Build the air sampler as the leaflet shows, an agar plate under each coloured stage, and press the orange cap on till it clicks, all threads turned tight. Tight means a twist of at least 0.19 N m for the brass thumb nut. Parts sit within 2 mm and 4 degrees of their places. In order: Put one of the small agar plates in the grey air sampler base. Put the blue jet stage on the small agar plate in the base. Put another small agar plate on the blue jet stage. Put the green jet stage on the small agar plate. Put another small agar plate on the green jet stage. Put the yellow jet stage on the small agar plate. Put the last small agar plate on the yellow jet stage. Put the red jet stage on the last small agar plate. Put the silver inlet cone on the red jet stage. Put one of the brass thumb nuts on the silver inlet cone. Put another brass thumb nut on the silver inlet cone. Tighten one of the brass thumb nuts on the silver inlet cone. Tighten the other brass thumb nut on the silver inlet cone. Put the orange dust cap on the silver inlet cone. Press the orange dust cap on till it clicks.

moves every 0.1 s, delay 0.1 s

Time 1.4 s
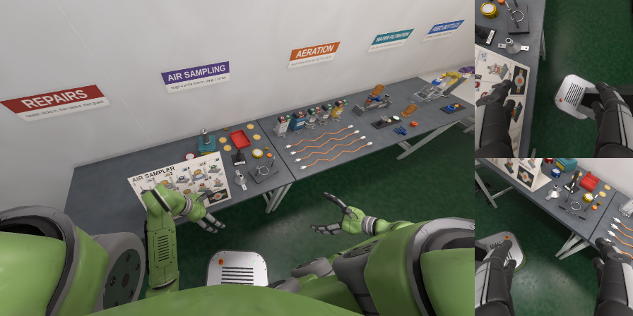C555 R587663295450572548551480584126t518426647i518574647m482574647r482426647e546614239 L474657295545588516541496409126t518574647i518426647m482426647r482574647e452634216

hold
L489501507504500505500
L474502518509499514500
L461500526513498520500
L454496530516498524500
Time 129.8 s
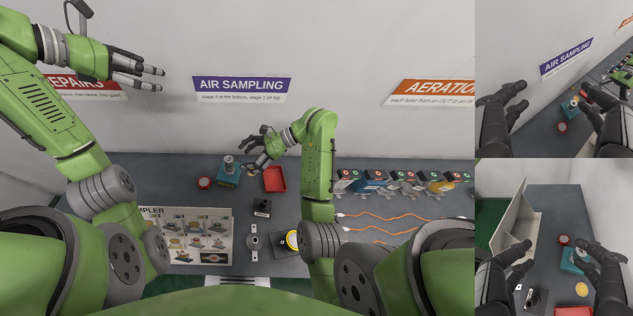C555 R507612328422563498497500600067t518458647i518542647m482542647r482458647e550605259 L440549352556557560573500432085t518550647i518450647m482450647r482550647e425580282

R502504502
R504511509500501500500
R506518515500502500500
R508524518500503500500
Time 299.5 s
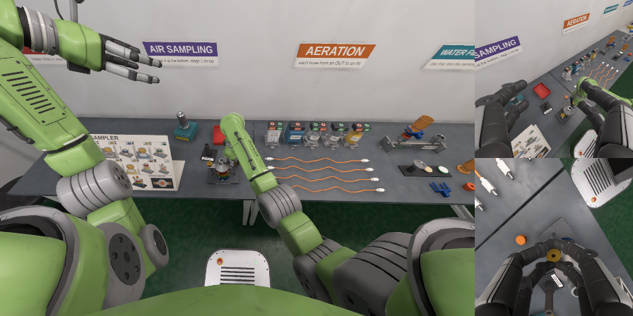C555 R495658352500600500431500428000t518495646i518504646m482504646r482497645e528606282 L441544352556557560573500432085t518550647i518450647m482450647r482550647e425575282

R502499497500559500500t500529480
R501499497500558500500
R501499498500558500500
R501499498500559500500
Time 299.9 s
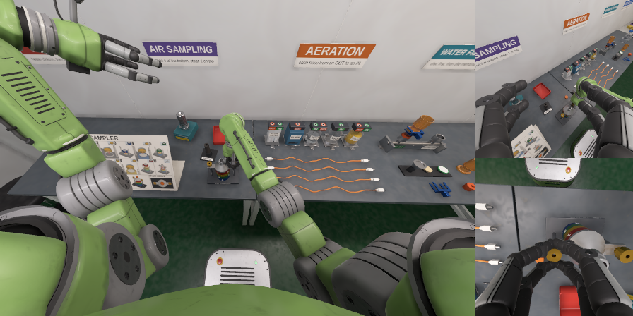C555 R495658352501600500400501506000t518495646i518504646m482505646r482498645e528602282 L441544351556557560573500432085t518550647i518450647m482450647r482550647e425575282

R500499498500559500500
R500499498500559500500
R500499498500558500500
R500499499500558500500
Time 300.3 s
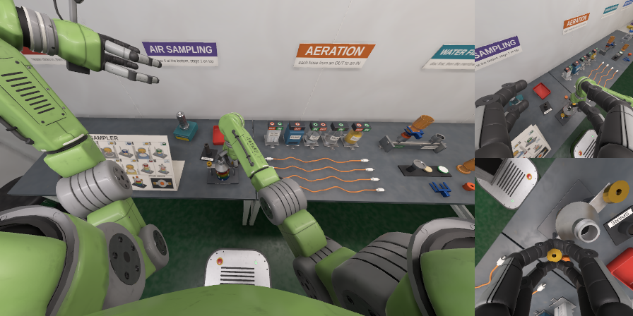C555 R495658352501600500440501580000t518495646i518504646m482505647r482499645e528597282 L440544351556557560573500432085t518550647i518450647m482450647r482550647e425575282

R500499499500559501500
R500499499501559501500
R500499500500558500500
R501499500500558500500
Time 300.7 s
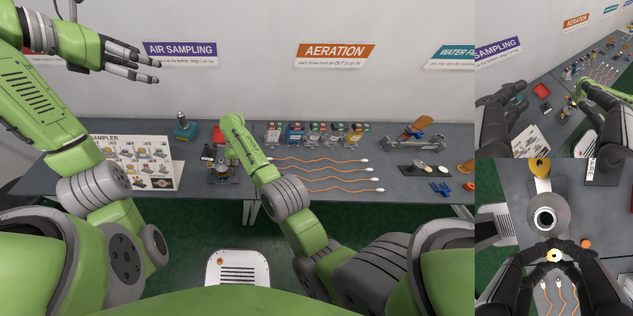C555 R495658353500600499522501597000t518495646i518504646m482506647r482498645e528592283 L440544351556557560573500432085t518550647i518450647m482450647r482550647e425575282

R501499500500558500500m500456465
R501499500500558500500
R501499500500558500500
R502499500501559500500
